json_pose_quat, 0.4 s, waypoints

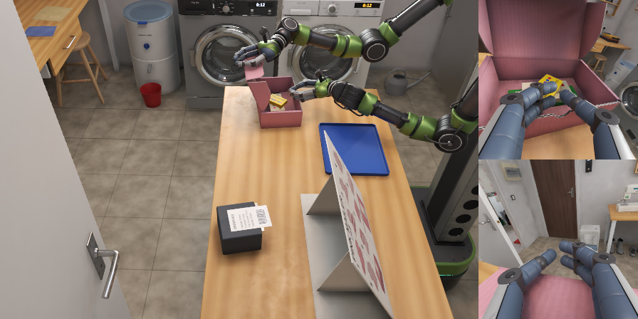R 847 -19 220, 89 40 -21, 39 -92 -7, 4, tips 0 -11 146, 12 10 147, -12 10 146. L 641 -45 85, 91 -24 -32, -22 -97 11, 4, tips 0 11 145, 12 -10 147, -12 -10 147. Base. Camera 795 1317 1025, 3 -72 -69, -100 -4 0
{"right": {"position": [0.847, -0.019, 0.220], "rotation": [0.151, -0.766, -0.136, -0.610], "gripper": 0.004, "thumb": [0.000, -0.011, 0.146], "index": [0.012, 0.010, 0.147], "middle": [-0.012, 0.010, 0.146]}, "left": {"position": [0.641, -0.045, 0.085], "rotation": [0.110, 0.811, -0.057, 0.571], "gripper": 0.004, "thumb": [0.000, 0.011, 0.145], "index": [0.012, -0.010, 0.147], "middle": [-0.012, -0.010, 0.147]}, "base": [0.000, 0.000, 0.000]}

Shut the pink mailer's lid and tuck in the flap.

{"right": {"position": [0.793, -0.025, 0.223], "rotation": [0.167, -0.780, -0.142, -0.586]}, "left": {"position": [0.641, -0.046, 0.081], "rotation": [0.113, 0.812, -0.054, 0.570]}}
